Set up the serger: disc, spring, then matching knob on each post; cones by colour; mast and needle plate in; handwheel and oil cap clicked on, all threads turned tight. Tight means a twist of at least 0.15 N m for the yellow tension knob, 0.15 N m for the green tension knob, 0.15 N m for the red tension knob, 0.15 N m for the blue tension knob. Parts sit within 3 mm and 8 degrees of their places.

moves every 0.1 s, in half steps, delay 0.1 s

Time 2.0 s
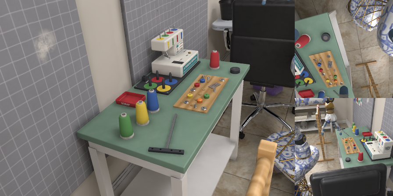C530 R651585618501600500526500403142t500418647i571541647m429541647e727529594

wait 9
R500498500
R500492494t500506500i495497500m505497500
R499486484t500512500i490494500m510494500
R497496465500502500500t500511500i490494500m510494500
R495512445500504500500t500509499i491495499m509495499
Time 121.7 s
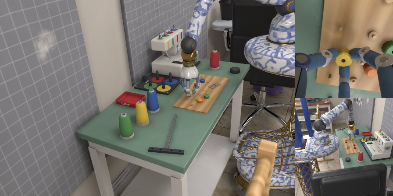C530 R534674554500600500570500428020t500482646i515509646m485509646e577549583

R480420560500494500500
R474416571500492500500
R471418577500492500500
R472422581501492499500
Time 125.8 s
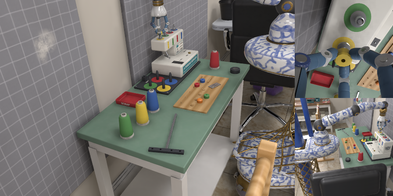C530 R505619638500600500575500433020t500481646i515509646m485509646e583558614

R499502501500608500500
R499502501500614500500
R499502501500616500500
R499502501499616499500
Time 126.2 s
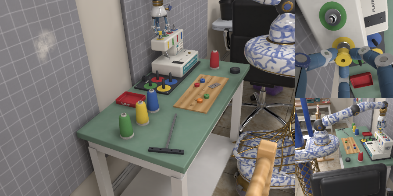C530 R505619638500600500511500401020t500481646i515509646m485509646e582558613

R499502501499614501500
R500502503499614501500
R500502503500614500500
R500502503499614499500
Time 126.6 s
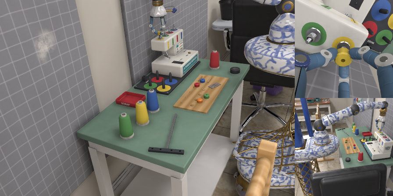C530 R505619638499600500434500425020t500481646i516508646m485509645e582557611

R501502501499614499500
R501502501499616501500
R501502501500616500500
R501502501500614500500
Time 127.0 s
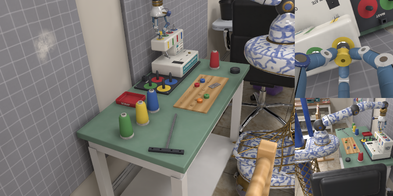C530 R505619638500600500400500497020t500481646i516508646m485508645e581557610

R501502501500614500500
R501502501499614501500
R501502501499614501500
R503502500499614501500i474484482m523481482
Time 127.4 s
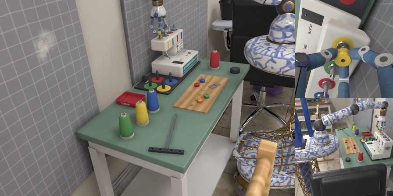C530 R505619638500600500430500571020t500481646i516508646m485508645e581557609

R501502499500614500500
R501502499499614499500
R501502499499606499500
R500502500500568500500
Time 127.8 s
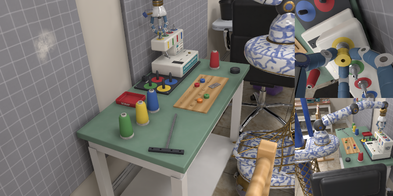C530 R505619638500600500505500600020t500481646i515509646m485508645e581557608

hold
R500502500500504500500
hold
Rt500517492i480488488m519486488
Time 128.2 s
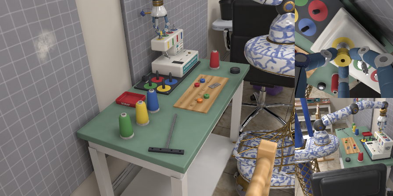C530 R505619638500600500535500594020t500481646i515508646m485508645e580557607

R500502500500500500500t500506498i493496497m506495497
Rt500499500i501500500m499500500
R499502499500494500500t500499500i501501500m499500500
R499504499500480500500t500499500i501501500m499501500
R499502499500440500500t500498500i501501500m499501500
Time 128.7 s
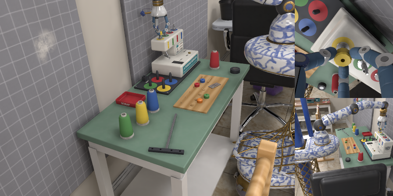C530 R505619638500600500534500594024t500478646i517509646m484509646e580557607

R500500500500400500500i502500499m499501499
R500500500501380501500m499501499
R500500500501376501500i501500500
R500498497500376500500t500501499
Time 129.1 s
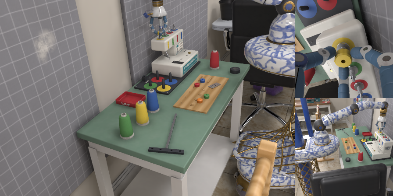C530 R505620638500600500474500597027t500477646i518510645m482510645e581556608

R500498497500376500500i501501500m499500500e504506513
R500500500501376499500t500499500i501501500m498501501
R501500501501376499500t500499501
R500500500500376500500i501501501
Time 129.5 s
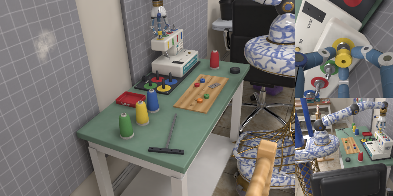C530 R505620638500600500408500540029t500477646i520511646m481511645e581557610

R500500500500376500500i501501501
R501500501500376500500t500499500
R501500499501376501500m499501500
R501498499501376501500
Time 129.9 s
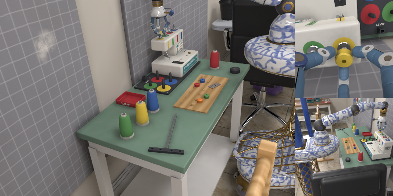C530 R505620638500600500412500453031t500476647i521512647m480511646e582558611

R500498500501376501500
R500500500501376499500
R500500500501376499500
R501500499500378500500
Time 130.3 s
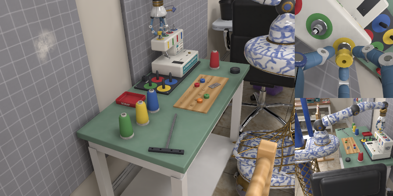C530 R505620638500600500482500402032t500475647i521512647m479512646e582558612

R500500500500378500500
R500500500501376501500
R499500499501384501500
R500498500500426500500
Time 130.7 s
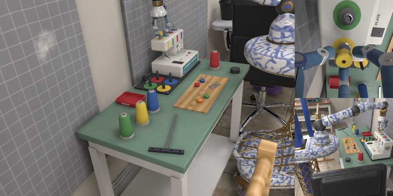C530 R505620638500600500565500424033t500475647i521512647m479512646e583559613

R500500500500470500500
hold
hold
R500498500500504500500t500503500i498499500m502499500
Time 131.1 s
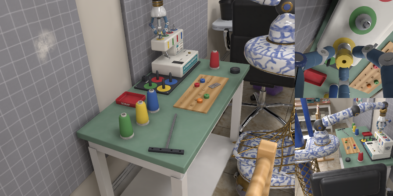C530 R505620638500600500587500450033t500475647i521512647m479512646e583559614

R500500500500506500500t500505500i496498500m503498500
R500500500500514500500t500505500i496498500m503498500
R500500500500530500500t500505500i496498500m503498500
R500500500500566500500t500503500i496497500m504498500
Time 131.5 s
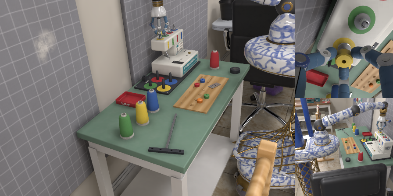C530 R505620638500600500582500443025t500480647i518510647m482511646e583559613

R500500500500600500500t500500499i499500500
R503500500499618499500t500502499i497499499m501500500
R501500501499622499500t500511495i486493493m511494494
R500500500500622500500t500520491i476487486m521488487
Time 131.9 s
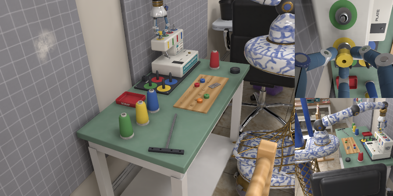C530 R505620638500600500536500407024t500480647i518510647m483510647e582558612

R501498499500622500500t500525486i471483479m527484480
R501498499499622501500t500524487m526484481
R500498500499622501500t500523487m527485482e501496501
R500498500500622500500m526486482
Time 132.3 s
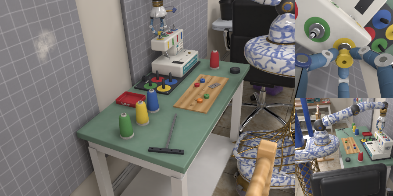C530 R505620638500600500450500413020t500482646i516509646m484508645e582557611

R500498500499622499500
R499498499499622501500
R499498499499622501500
R499498499500622500500
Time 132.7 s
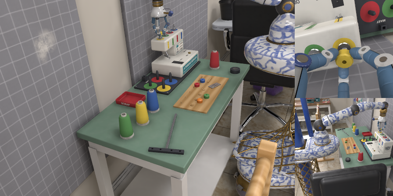C530 R505620638500600500401500483020t500482646i516509646m484508645e582558611

R499498499500622500500
R500498500500622500500
R500498500499622501500
R499498501500622500500
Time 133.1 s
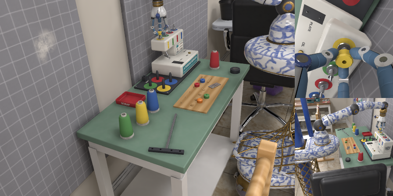C530 R505620638500600500424500565020t500482646i516509646m484508645e581557609

R499498501500622500500
R499498501500622500500
R499498501500614500500
R499498501500574500500
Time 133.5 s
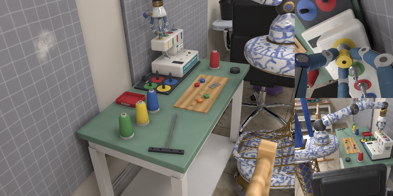C530 R505620638500600500502500600020t500482646i516509646m484508645e580557608

hold
R500498503501504501500
hold
Ri473482480m527487482
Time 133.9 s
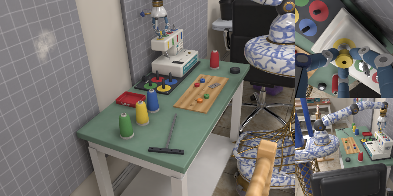C530 R505620638500600500534500594020t500482646i516509646m484508645e580557607

Rt500517491i479486486m521490487
R500498503500500500500t500506498i492495497m508496497
Rt500499500i500501500m499500500
R501498501500494500500t500499500i501501500m499500500
R500500500500480500500t500499499i501501499m499501499
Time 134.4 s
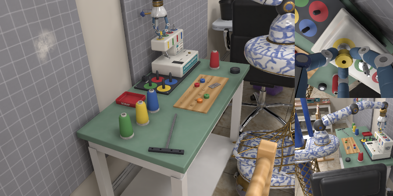C530 R505620638500600500535500594023t500481647i516510647m483509646e580557607

R500500500500440500500t500499499i502501499m499501499
R501500501501400499500t500497500i503501500m498502500
R501498501501380501500
R500500500501376501500i502501500
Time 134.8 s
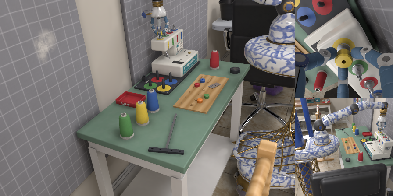C530 R505620638500600500496500600027t500479646i519511646m480510646e580557608

R500498500500376500500
R500500500501376499500t500499500m500501500
R500500500501376499500
R501500499500376500500t500499500m499501501
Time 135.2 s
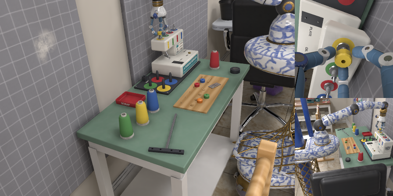C530 R505620638500600500419500559031t500477646i521512646m480511646e581557609

R501500499500376500500
R500500500500376500500
R500500500500376500500e504508513
R500500500500376500500
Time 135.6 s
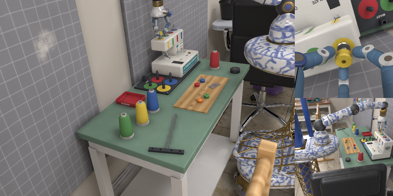C530 R505620638500600500404500474032t500476646i521512646m479512647e582557610

R500498500501376501500
R500498500501376501500
R500498500501378501500
R500500500501378499500
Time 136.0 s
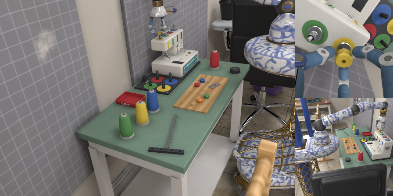C530 R505620638500600500460500408032t500476646i521512646m479512647e582558612

R501500499501376499500
R501500499500376500500
R500500500501376501500
R500500500501384501500
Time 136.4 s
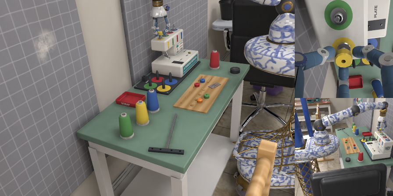C530 R505620638500600500546500411032t500476646i521512646m479512647e582559613

R500500500500426500500
R500500500500472500500
hold
R500498500500500500500
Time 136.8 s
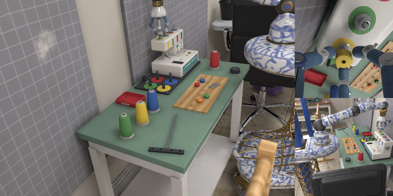C530 R505620638500600500586500449032t500476646i521512646m479512647e583559614

hold
hold
R500498500500502500500t500503500i498499500m503499500
R500498500500506500500t500505500i496498500m505498500
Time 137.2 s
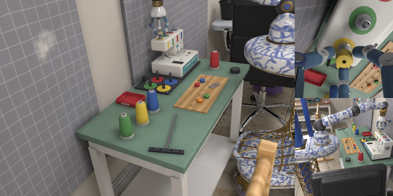C530 R505620638500600500586500449032t500476646i521512646m479512647e582559614

R500500500500514500500m505498500
R501500501500530500500t500505500i496498500m505497500
R501500501500566500500t500499500i501500500m505497500
R500500500500600500500t500504498i495497498m506496497
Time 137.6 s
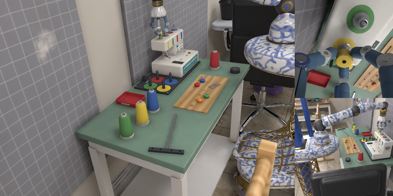C530 R505620638500600500580500440025t500480647i518510647m483510647e582559614

R500500500500618500500t500513494i483492491m517490490
R500500500500622500500t500522489i473486483m525484482
R500498500500622500500t500523488i471485481m526482480
R500498500500622500500
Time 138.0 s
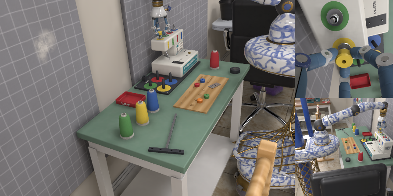C530 R505620638500600500514500401021t500482646i517509646m486510646e582558612

R500498500499622501500
R501498501499622501500
R501498501499622499500
R500498500499622499500
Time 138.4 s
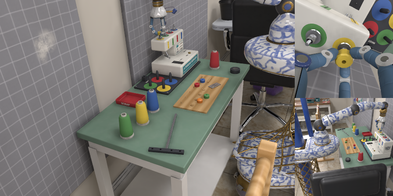C530 R505620638500600500433500426020t500482646i517509646m486510646e582557611

R500498500500622500500
R501498499499622501500
R500498500499622501500e501496501
R500498500500622500500i472486482m525481481
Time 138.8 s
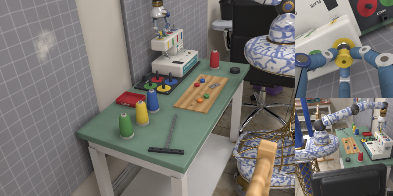C530 R505620638500600500400500505020t500482646i517509646m486510646e581557610

R500498500500622500500
R500498500500622500500
R500498500499622501500
R500498500499622501500
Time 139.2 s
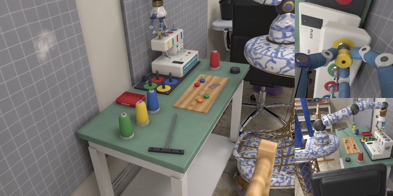C530 R505620638500600500440500580020t500482646i516509646m485510646e581557609

R500498500500622500500
R500498500500614500500
R500498500500572500500
R500498500500528500500m525480480
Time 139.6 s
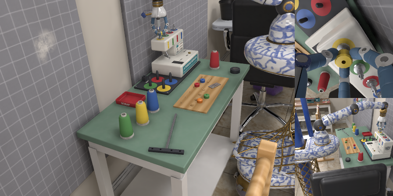C530 R505620638500600500522500598020t500482646i516509646m485510646e580557607

Rt500519489i475488484m522482483
Rt500515493i480491489m518485488
hold
Rt500515492m518485487
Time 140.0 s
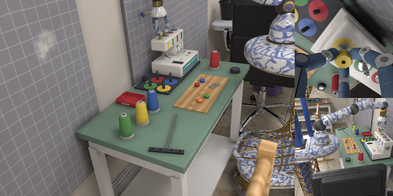C530 R505620638500600500534500594021t500482646i516510646m485509646e580557607

hold
R500496500
hold
hold
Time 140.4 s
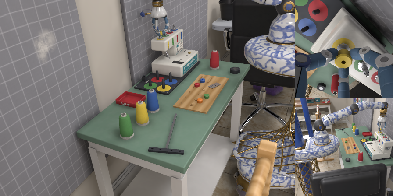C530 R505620638500600500534500594021t500481646i516510646m484509646e580557607

R501496499500502500500t500512494i486492492m515489491
Rt500504499i495497498m505496498
R501496499500496500500t500499500i501500500m499500500
R501498499501480501500t500499500i501501500m499500500
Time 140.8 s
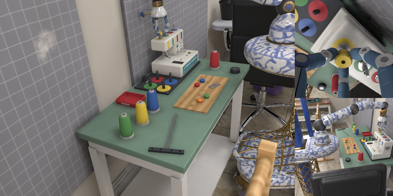C530 R505620638500600500535500594022t500481646i516510646m484509647e580557607

R500498500501440501500t500498499i501501499m499501499
R500498500500400500500t500498499i501501499m499501499
R501500501500382500500t500497500i502501500m498501500
R501500501500378500500t500499500m498501500
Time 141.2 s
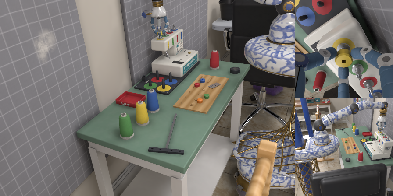C530 R505620638500600500495500600027t500478646i518511646m481510647e581557608

R501500499500376500500m498502500
R500500500500376500500t500499500i501500500
R500500500501376499500i502500500
R500500500503376500500t500499501
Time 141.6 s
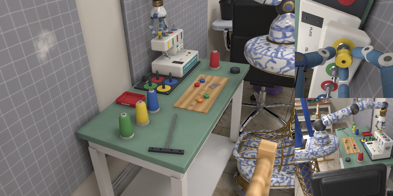C530 R505620638500600500419500559031t500477646i519512646m479512647e581557609

R501500499500376500500
R501498499500376500500
R500500500500376500500
R500500500500376500500
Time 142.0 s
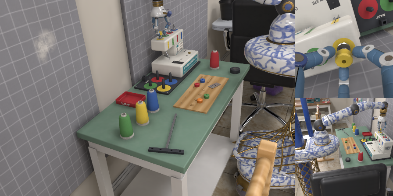C530 R505620638500600500403500474033t500476647i521512646m479512647e582557610

R500500500500376500500
R500500500501376501500
R500498500501376501500
R500498500501376501500
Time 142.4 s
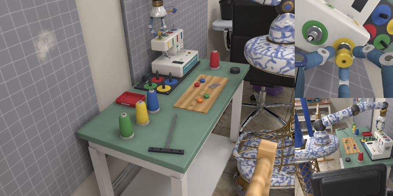C530 R505620638500600499460500408033t500476647i521512646m479512647e582558612

R500500500501378501500
R500500500503376500500e504504510
R500498500503376500500
R500500500500384500500
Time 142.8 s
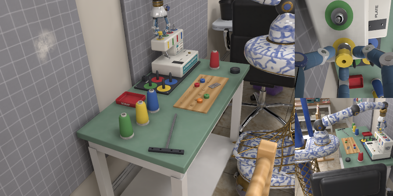C530 R505620638500600500547500412033t500476647i521512646m479512647e583558613

R501500499500426500500
hold
R500498500500496500500
hold
